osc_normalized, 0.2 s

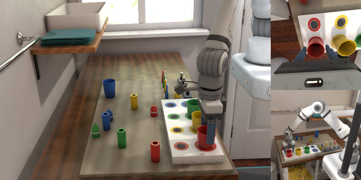R 400 449 84, 1 0 -100, -1 -100 0, 67. Base. Camera 606 1225 570, 0 -92 -40, -100 1 -4

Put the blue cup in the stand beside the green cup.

[0.006, -0.009, 0.142, 0.000, 0.000, 0.000, -0.22, 0.000, 0.000, 0.000]
